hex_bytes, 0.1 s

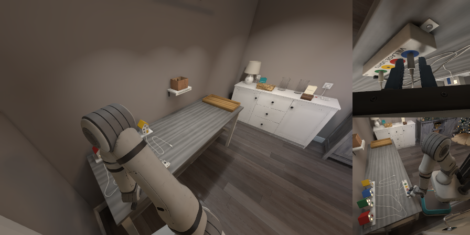R -195 716 398, -1 74 67, -100 -3 1, 24. Base. Camera 1551, 0 55 84, 100 0 0

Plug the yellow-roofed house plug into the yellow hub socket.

7BF7FD7D37BB8C981FC7C800800800
